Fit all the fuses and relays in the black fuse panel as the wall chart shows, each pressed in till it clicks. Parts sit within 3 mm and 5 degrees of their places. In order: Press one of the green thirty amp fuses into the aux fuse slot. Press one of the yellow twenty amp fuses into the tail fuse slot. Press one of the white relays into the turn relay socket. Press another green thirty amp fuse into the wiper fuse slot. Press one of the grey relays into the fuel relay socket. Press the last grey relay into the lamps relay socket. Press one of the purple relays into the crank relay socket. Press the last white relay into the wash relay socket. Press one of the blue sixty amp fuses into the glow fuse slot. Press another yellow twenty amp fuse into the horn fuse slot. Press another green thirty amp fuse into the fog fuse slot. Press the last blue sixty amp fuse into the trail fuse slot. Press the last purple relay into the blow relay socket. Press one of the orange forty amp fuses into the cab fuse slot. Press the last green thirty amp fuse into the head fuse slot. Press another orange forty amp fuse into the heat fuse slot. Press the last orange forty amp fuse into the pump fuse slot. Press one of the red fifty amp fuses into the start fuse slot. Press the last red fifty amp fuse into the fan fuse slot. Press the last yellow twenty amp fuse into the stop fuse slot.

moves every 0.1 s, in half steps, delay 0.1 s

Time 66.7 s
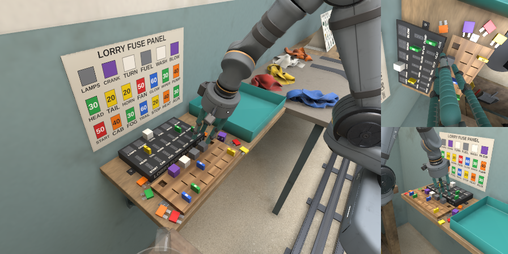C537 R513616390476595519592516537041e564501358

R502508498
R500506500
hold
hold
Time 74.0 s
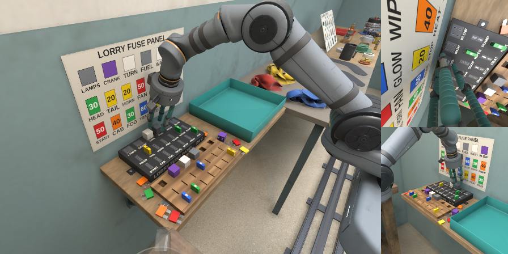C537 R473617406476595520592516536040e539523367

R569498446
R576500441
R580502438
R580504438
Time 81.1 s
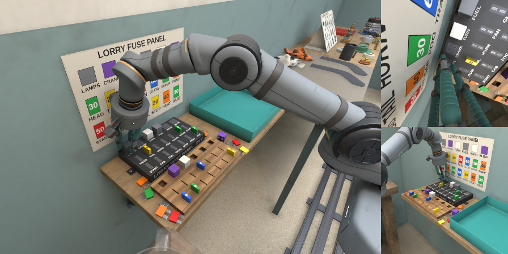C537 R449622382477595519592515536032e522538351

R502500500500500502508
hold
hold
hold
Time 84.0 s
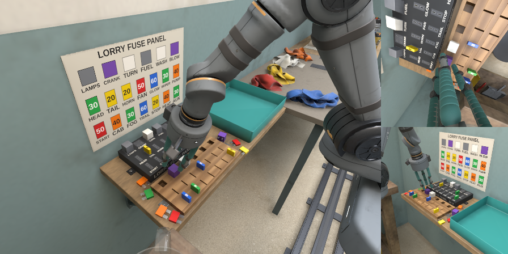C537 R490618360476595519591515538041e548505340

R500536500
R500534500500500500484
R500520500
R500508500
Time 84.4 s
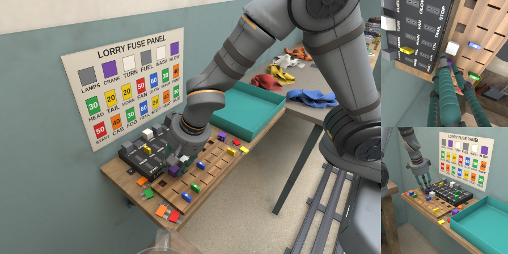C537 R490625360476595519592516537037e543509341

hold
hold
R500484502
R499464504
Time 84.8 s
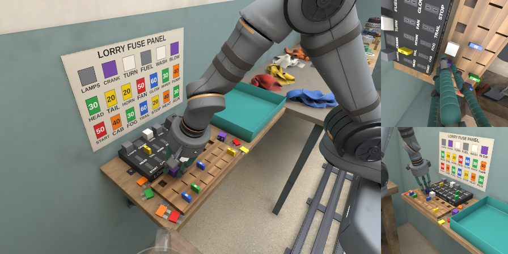C537 R490625360476595519592516537033e544508341

R486442514
R468432529
R444448546
R426474563
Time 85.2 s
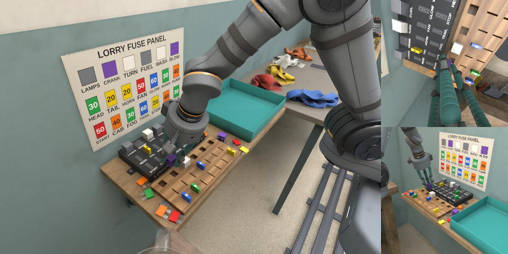C537 R486614364475595519592516537033e548506342

R417492572
R416498575502500502500
R416500575
R419504570
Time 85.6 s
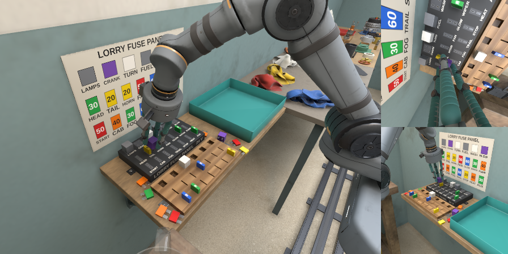C537 R470611378477596518592515536033e538515350

R437518553
R461530536
R480528517
R491520505
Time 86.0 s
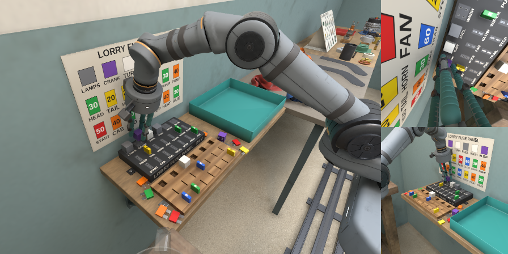C537 R457615390477595519592515536033e528530357

R498510500
R500504500
R500500500
hold
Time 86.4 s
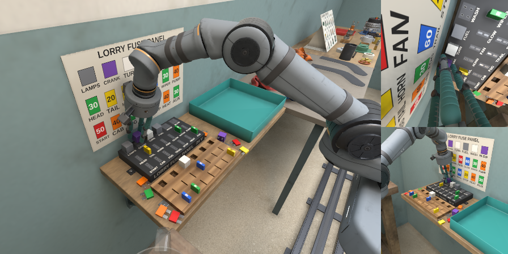C537 R456618391476595519592516536033e528531357

hold
R502502498
R502504498
R502508500
R500510500
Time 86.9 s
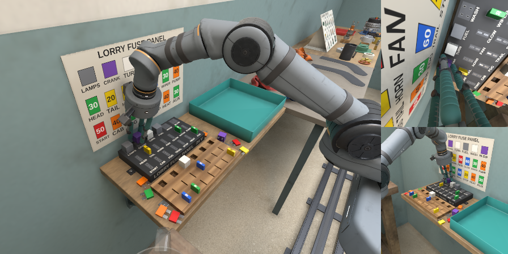C537 R457619391476595519592516536033e528531357

R500512500
R500514500
R500514500
hold
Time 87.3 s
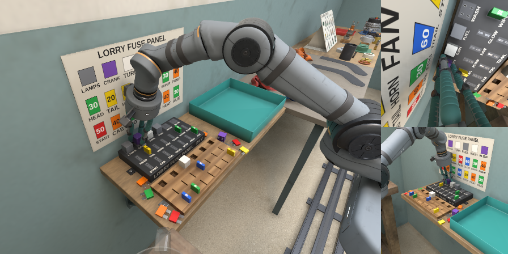C537 R457620391475595520592516537033e527532357

R500512500
hold
R500514500
R500522500500502500500
R498530500
R498538502500502500500
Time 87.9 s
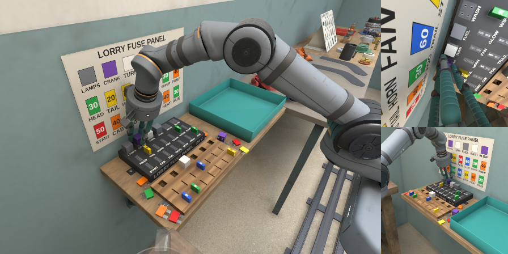C537 R457620391474594520591517537033e527532357

R496544503
R496546503
hold
R498532502
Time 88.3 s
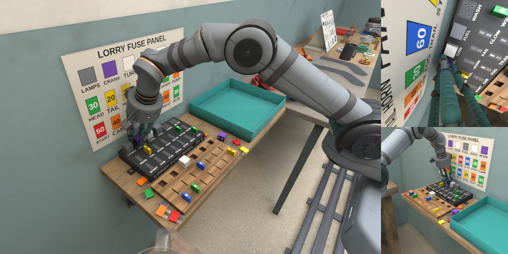C537 R457622391473594521591518537033e527532357

R498514502
R500504502497500494500
R502494500
R502492500497500496500
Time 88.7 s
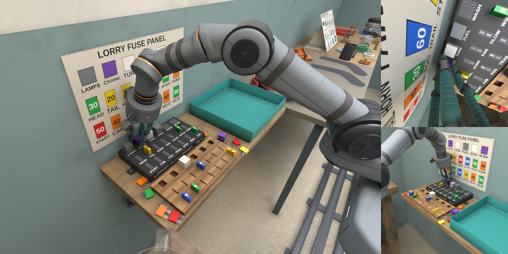C537 R456622391476595520592516537032e527532357

hold
hold
R502496500500502500510
R502500500500502500503
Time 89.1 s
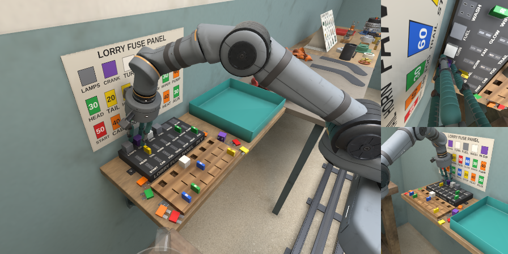C537 R456622391477595519592515536032e527533357

hold
R500502500500500500500
R500502500
hold
hold
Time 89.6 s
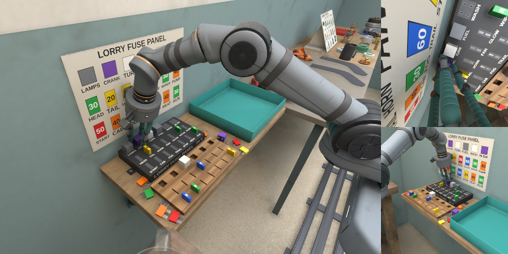C537 R457622390476595519592515536036e527533357

hold
R500484500
R504466497500500500505
R523450489
R546448479
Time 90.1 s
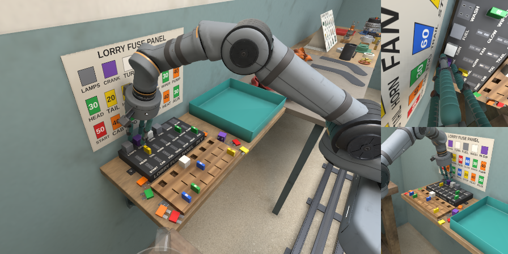C537 R457618390476595519592515536037e528531357

R572464466
R591486457
R598498454
R600502453
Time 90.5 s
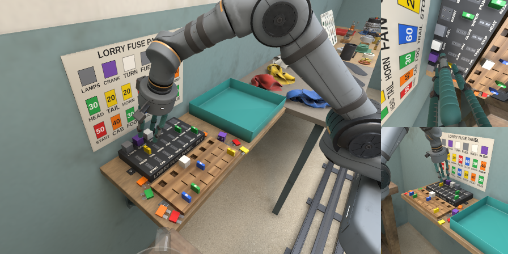C537 R471611383476595520592516536041e539515352

R600504453
R595508454
R570520466
R545532477
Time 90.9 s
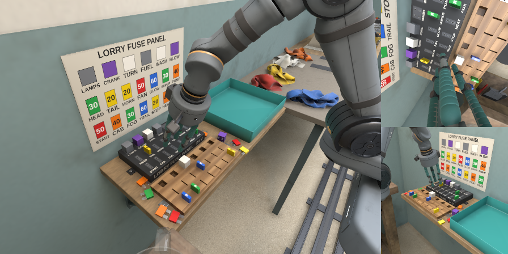C537 R494612372475595520592517536041e555502346

R521534489
R508526497
R502514500
hold
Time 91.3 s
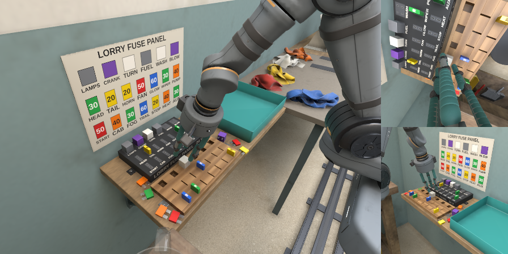C537 R498618370476595519592516536041e553503345

hold
R500504498500502500500
R500510498
R500518498500502500500
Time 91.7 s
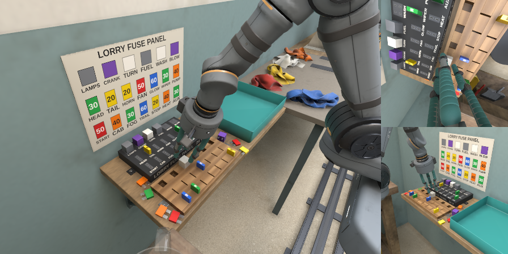C537 R498618370476595519592516535041e553503345

R500526500
R500532500
R500530502500500500484
R500518500
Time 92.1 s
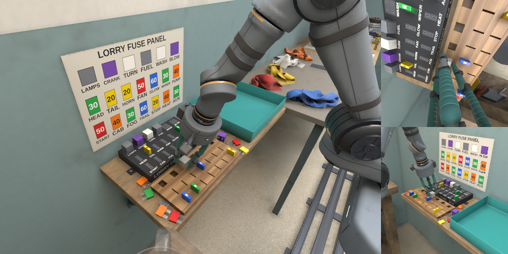C537 R498624370477595519593516535041e549506346

R500506500
hold
hold
hold
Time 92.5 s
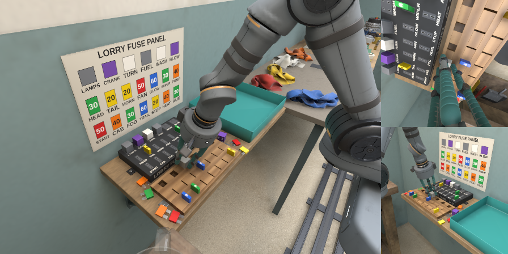C537 R498626370477595519592516535033e547507346

hold
R500484500
R499464504
R493446521
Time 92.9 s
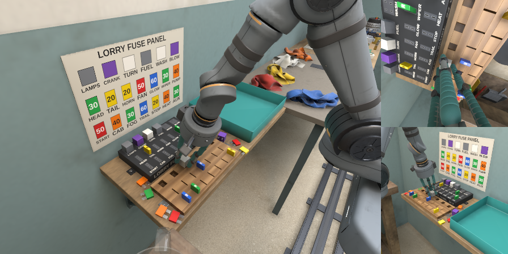C537 R497622370477595520593516534033e550505346

R482440541
R469458567
R460482588
R456496601500498502500
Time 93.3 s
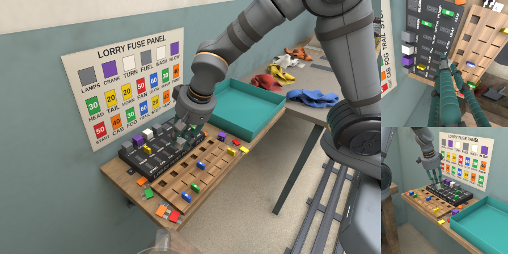C537 R493613381477595519593515534033e553504350

R456498603
R456498603
R455498599502498502500
R458500591
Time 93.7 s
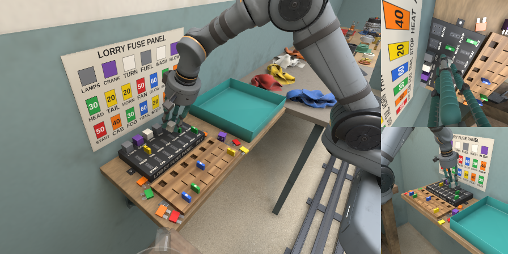C537 R484613403477596519592515535033e548513363

R466502575
R478508547
R489518522
R495520505
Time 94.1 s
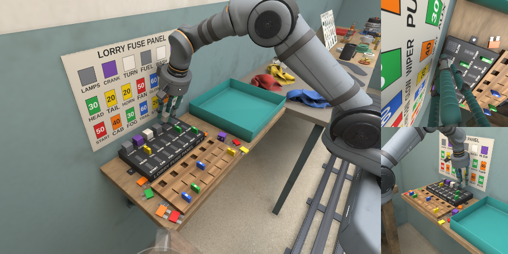C537 R478614416477595519592515536033e543523373

R498518500
R500512498
hold
hold
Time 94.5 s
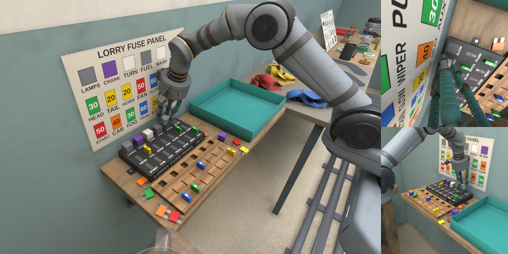C537 R478618417476595519592516536033e542525373

R500500500
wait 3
R502502498
R502506498
R500510498
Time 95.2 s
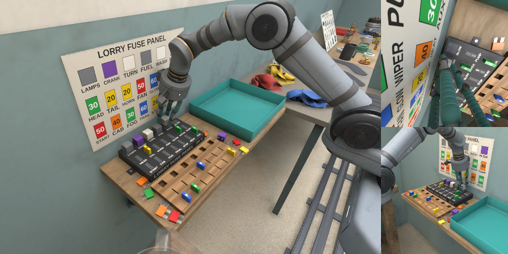C537 R478618416476595519592516536033e542525373

R500512500
R500514500
R500514500
hold
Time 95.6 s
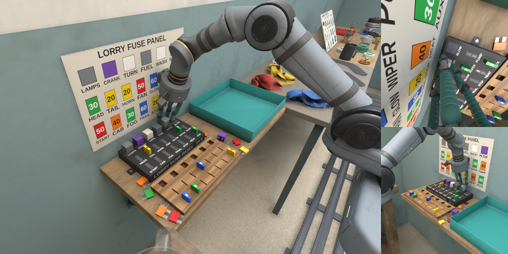C537 R478620416476595520592516536033e541525374

hold
R500520500500500500500
R498528502502498502500
R498536502
R497542505
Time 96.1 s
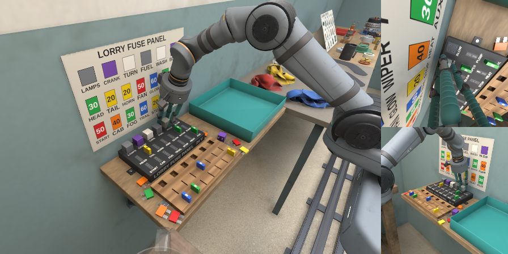C537 R478621416474594521592517536033e541525373

R495544505
hold
R496526503
R498514502
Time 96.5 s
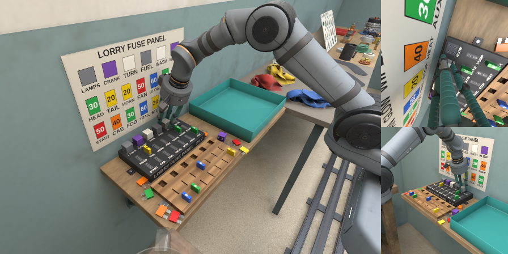C537 R478622416474594521592517536033e541526374

R498502500497500496500
R500494500495500497500
R500492500
hold
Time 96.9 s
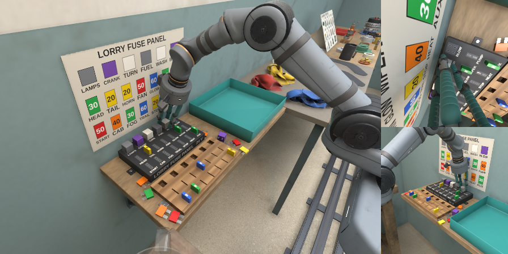C537 R478622416476595520592516536032e541526374

R500492500500500500500
hold
hold
R500496500500500502510
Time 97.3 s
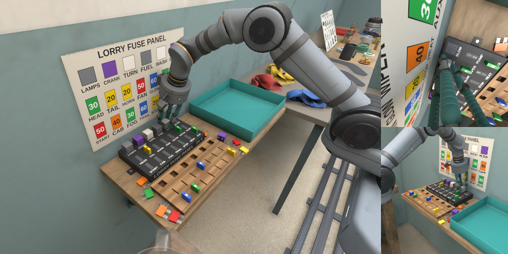C537 R478622416477595519592515536032e541526374

R500498500500500502503
hold
R502506498
hold
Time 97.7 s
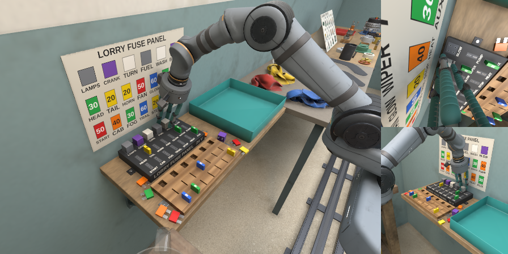C537 R478621416476595519592516536036e541526374

hold
hold
hold
R500484500
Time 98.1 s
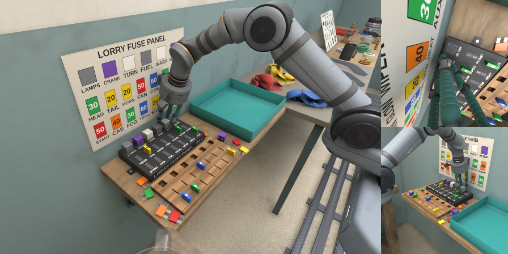C537 R478622416476595519592516536036e541526374

R503464495502498498485
R513446480501490496500
R525442462501480492500
R542460440502464488500
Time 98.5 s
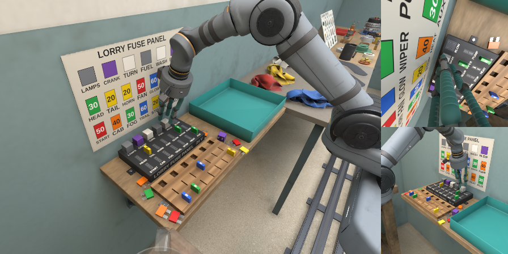C537 R480613413477595519590514541027e543522372

R555484419504452483500
R562496408505444481500
R562500408503440481500
R562502408501438480500
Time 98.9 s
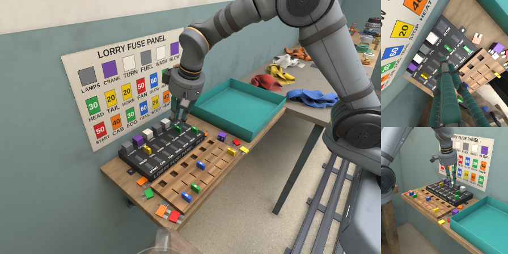C537 R491609396481597515570503571021e551511364

R562504410499440480500
R560514411499442482500
R559526415498448484500
R545540435498462488500
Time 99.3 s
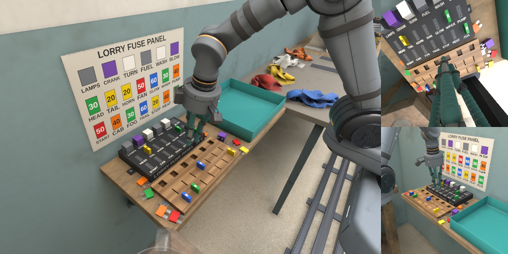C537 R505612374489599509529495596021e558504354

R529548460497476492500
R513540480497488496500
R505526493
R502512500
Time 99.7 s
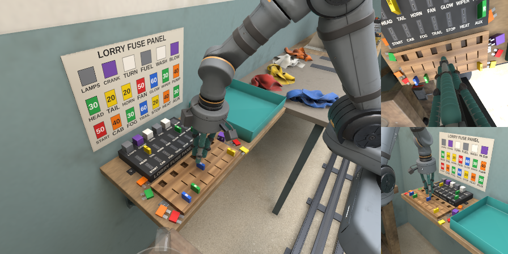C537 R509620369492599507518495598021e556505353

R500506500
hold
hold
hold
R500510500
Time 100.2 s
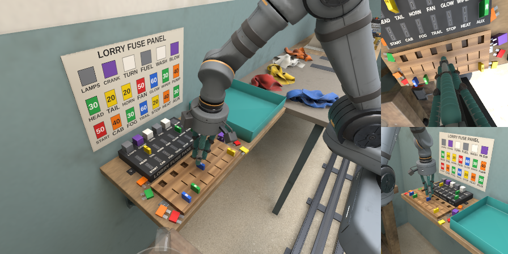C537 R509621369492599507518495598021e555505353

R498520500500502500500
R498526500
R500524500500502500486
R500514500
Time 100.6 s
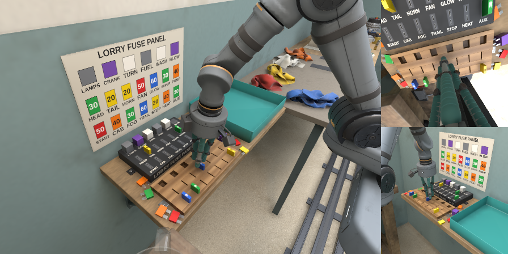C537 R509625369492599507519495598020e552508354

R500506500
hold
hold
R500486500
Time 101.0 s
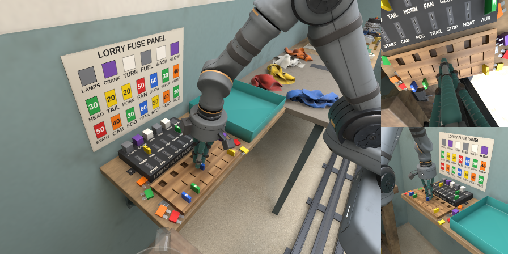C537 R509626369492599507519495598011e552508354

R500470500
R498458502
R495458507
R481472525
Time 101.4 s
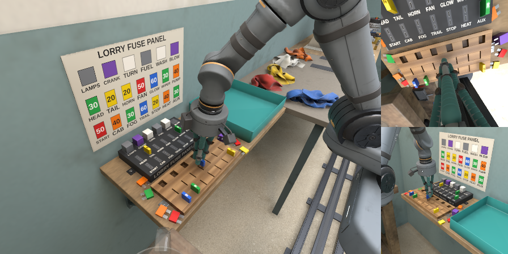C537 R508620369491599507519495598011e556505353

R464490545
R448500564500498500500
R440502575
R437500580
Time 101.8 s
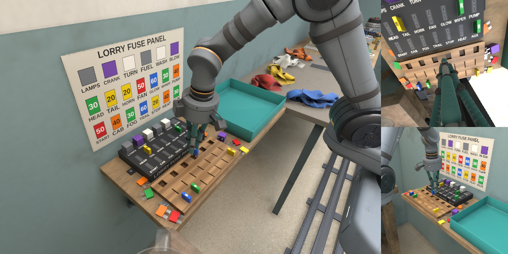C537 R502617378492600506519495598011e552508358

R437500580
R438500577502498502500
R442500573
R455498553
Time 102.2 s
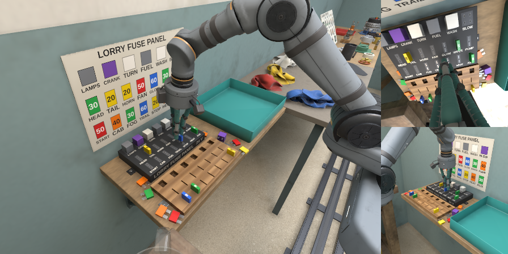C537 R489617395493600506518495598010e543520367

R472498532
R488502514
R497506505
R498506500
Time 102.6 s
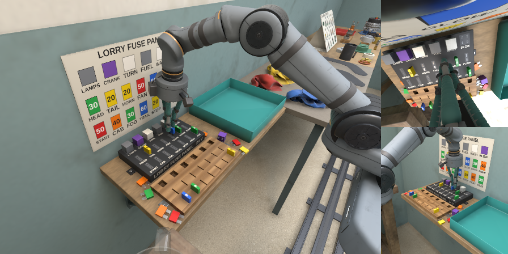C537 R483618403492599507518495598011e538528371

hold
hold
hold
R500506500
R500514500498502500500
